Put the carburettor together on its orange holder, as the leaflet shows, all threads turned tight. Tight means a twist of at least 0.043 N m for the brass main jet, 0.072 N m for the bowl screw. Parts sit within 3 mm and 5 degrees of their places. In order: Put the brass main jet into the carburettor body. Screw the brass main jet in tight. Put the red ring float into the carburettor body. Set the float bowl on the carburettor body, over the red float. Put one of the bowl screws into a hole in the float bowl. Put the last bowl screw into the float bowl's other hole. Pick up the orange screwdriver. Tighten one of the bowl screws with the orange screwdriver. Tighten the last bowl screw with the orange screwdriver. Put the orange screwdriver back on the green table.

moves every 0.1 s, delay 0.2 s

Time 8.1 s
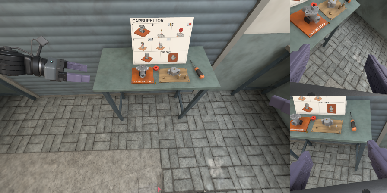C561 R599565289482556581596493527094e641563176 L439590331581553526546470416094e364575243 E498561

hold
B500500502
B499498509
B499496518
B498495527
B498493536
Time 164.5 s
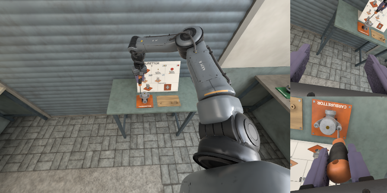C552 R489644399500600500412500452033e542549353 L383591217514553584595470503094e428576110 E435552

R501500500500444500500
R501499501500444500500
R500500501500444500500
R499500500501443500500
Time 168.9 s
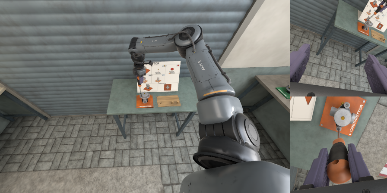C552 R489646399500600500542500409033e541549352 L383591217514553584595470503094e428576110 E435552

R500502499500558500500
R500502499500558500500e500500500
R500502499500558500500e500497499
R500502499500558500500
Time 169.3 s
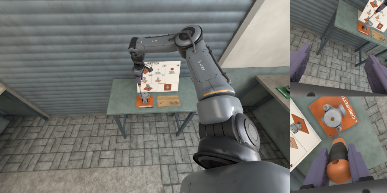C552 R489646399500600500448500414033e542549352 L383591217514553584595470503094e428576110 E435552

R500501499500553500500
R500498500500531500500
R501494500500504500500
R501494500500476500500
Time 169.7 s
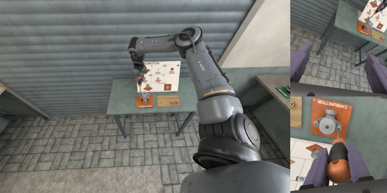C552 R489646399500600500405500468033e542551353 L383591217514553584595470503094e428576110 E435552

R500497500500457500500
R500500500500449500500
R500500500500448500500
R500499500500448500500
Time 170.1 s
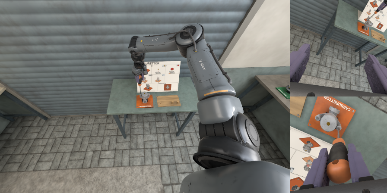C552 R489644399500600500428500430033e542548352 L383591217514553584595470503094e428576110 E435552

R500500501500448500500
R500500501500448499500
R500500501500449499500
R500499501500448500500
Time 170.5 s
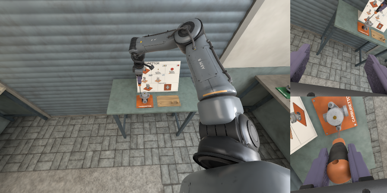C552 R489645399500600500509500400033e539543350 L383591217514553584595470503094e428576110 E435552

R500500501500448500500
R500500500500448500500
R499499500500448500500
R500500500500448500500
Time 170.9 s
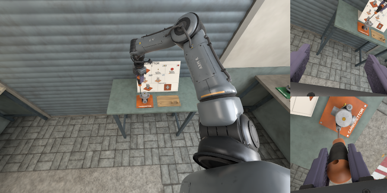C552 R489645399500600500578500437033e535538348 L383591217514553584595470503094e428576110 E435552

R500500500500448500500
R500500501500448501500
R499500501500452501500
R500503500500471500500
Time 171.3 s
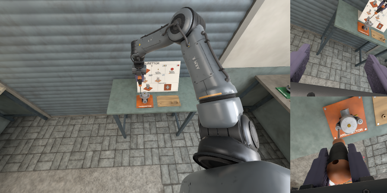C552 R489645399500600500599500511033e531534345 L383591217514553584595470503094e428576110 E435552

R500506500500493500500
R500505500500517500500
R500502500500535500500
R501502500500543500500
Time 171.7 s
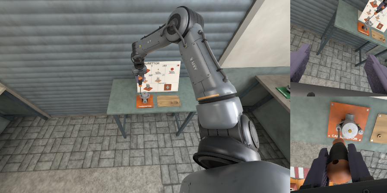C552 R489646399500600500597500526033e530534345 L383591217514553584595470503094e428576110 E435552

R501502500500545500500
R501502499500546500500
R501502499500545500500
R501502499500539500500
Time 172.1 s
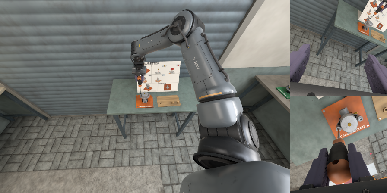C552 R489646399500600500595500469033e533537347 L383591217514553584595470503094e428576110 E435552

R501502500500534501500
R501502500500532501500
R501502500500532500500
R501502499500532500500
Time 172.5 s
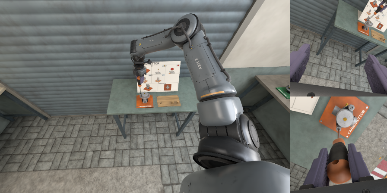C552 R489646399500600500559500420033e537541349 L383591217514553584595470503094e428576110 E435552

R501502499500529500500
R501502500500519500500
hold
hold
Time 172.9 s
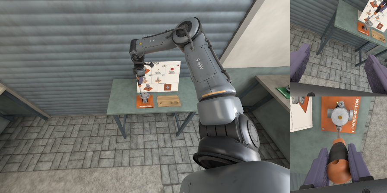C552 R489646399500600500525500403033e539543350 L383591217514553584595470503094e428576110 E435552

R501502500500498500507
R501501500500496500500
R501497499500497500500
R502491499501498500500
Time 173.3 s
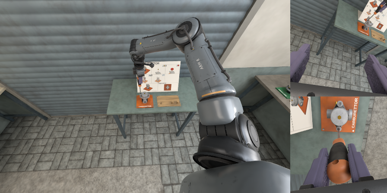C552 R489646399500600500527500404033e539543350 L383591217514553584595470503094e428576110 E435552

R509484500502497500500
R519482501504494500500
R532486500507490501500
R542492500509487501500
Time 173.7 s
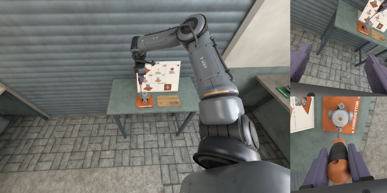C552 R492641399500600503531503405033e542541350 L383591217514553584595470503094e428576110 E435552

R543497499510486501500
R539499499510486500500e548495490
R537501499510487500500e536482484
R543504501511486499500e534480481
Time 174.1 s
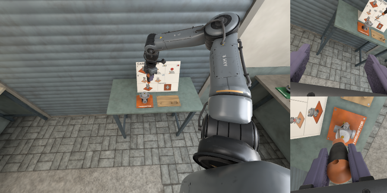C552 R511639398496598518552517416033e569539347 L383591217514553584595470503094e428576110 E435552

R548512500512485498500e532483480
R550517499513484498500e525484481
R550519499513484497500
R549520499513485496500
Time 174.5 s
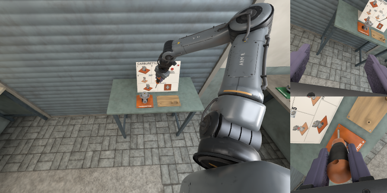C552 R531643398492594534570530435033e583530338 L383591217514553584595470503094e428576110 E435552

R549521499514485495500
R549520500514485495500
R549520500514486494500
R548520499514486494500
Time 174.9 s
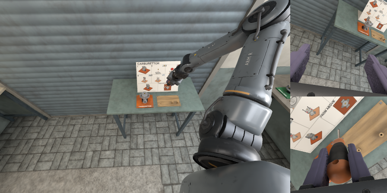C552 R552652397488585551584535460033e588527334 L383591217514553584595470503094e428576110 E435552

R547521499514486493500
R547522499515487492500
R544525499516487492500
R541529499516488491500
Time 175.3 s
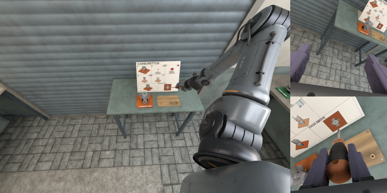C552 R573661397485574565594531486033e590535337 L383591217514553584595470503094e428576110 E435552

R539532500515489490500
R538533500515489490500
R537533500516490490500
R534533501515491490500
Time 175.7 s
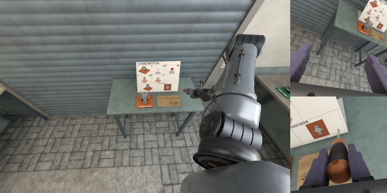C552 R591675396482561578598517509033e590559344 L383591217514553584595470503094e428576110 E435552

R527531504513492492500
R516527511509495494500
R507524516506498497500
R501522516
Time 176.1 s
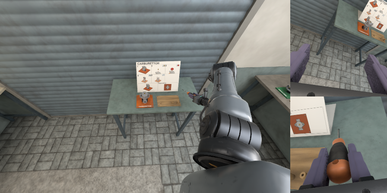C552 R603687397479549585597503522033e589582345 L383591217514553584595470503094e428576110 E435552

R498523511
R498523506
R499523502
R500523500
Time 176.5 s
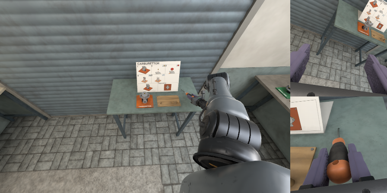C552 R603699403479546586597500523033e588597341 L383591217514553584595470503094e428576110 E435552

R500522500
R500518500
R500513500
R500508501
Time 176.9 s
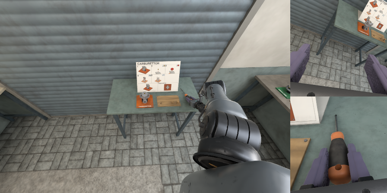C552 R603707403479546586597500523032e588605338 L383591217514553584595470503094e428576110 E435552

R500504500
R500501500
hold
hold
R500501500500500500528
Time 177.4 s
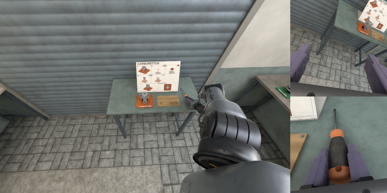C552 R603710403480546586597500523032e588608336 L383591217514553584595470503094e428576110 E435552

hold
hold
hold
hold
hold
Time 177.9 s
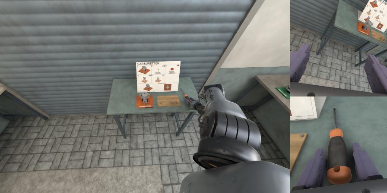C552 R603711403479546587597500523060e588609336 L383591217514553584595470503094e428576110 E435552

R500498500
R500495499
R501490497
R502482494499500499500
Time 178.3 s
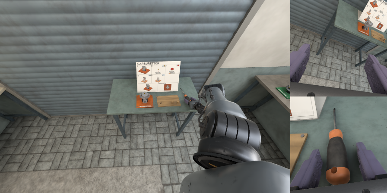C552 R603710403480546586597500523060e588608336 L383591217514553584595470503094e428576110 E435552

R503475490497500499534
R504469486494500499500
R505466480491499498500
R506463476489499497500
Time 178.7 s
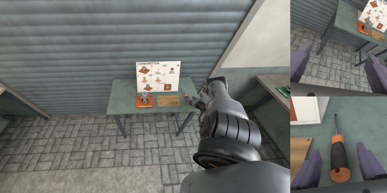C552 R604701399480549585597500522060e588600340 L383591217514553584595470503094e428576110 E435552

R507462474488500497500
R507462473487500497500
R506465474487500497500
R505471478489499498500
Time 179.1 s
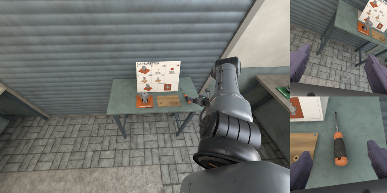C552 R607683387484565574597499522094e590570345 L383591217514553584595470503094e428576110 E435552

R503478484492499499500e501467495
R502488490
R501496496498500500500
hold
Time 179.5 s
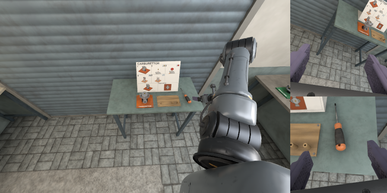C552 R609673380485573566597500523094e590554344 L383591217514553584595470503094e428576110 E435552

hold
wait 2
R500499500
hold
hold
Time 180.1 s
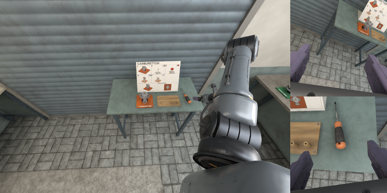C552 R609673379485574565597500523094e590554344 L383591217514553584595470503094e428576110 E435552

hold
hold
hold
hold
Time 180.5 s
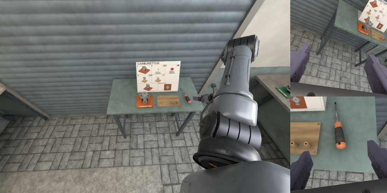C552 R609672379485574565597500523094e590554344 L383591217514553584595470503094e428576110 E435552

hold
hold
hold
hold
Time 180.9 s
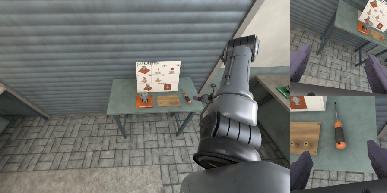C552 R609672379485574565597500523094e590554344 L383591217514553584595470503094e428576110 E435552

done
